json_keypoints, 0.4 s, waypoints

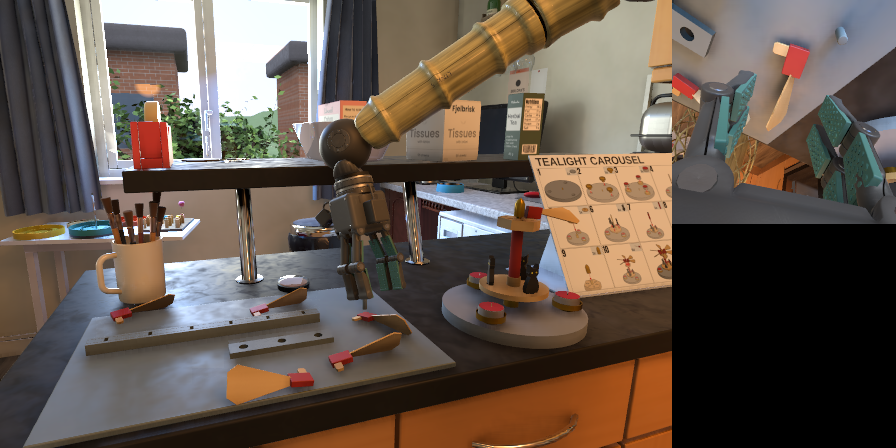R 711 -285 76, -35 5 -94, -10 -100 -2, 60. Base. Camera 293 205 311, 70 -68 -21, -69 -72 0
{"arm": {"points": [752.7, -290.6, 188.1, 715.0, -245.2, 76.3, 707.3, -324.5, 75.0]}, "base": [0.0, 0.0, 0.000]}

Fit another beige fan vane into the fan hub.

{"arm": {"points": [754.3, -290.5, 162.6, 713.4, -261.6, 50.9, 708.8, -309.1, 50.5]}}
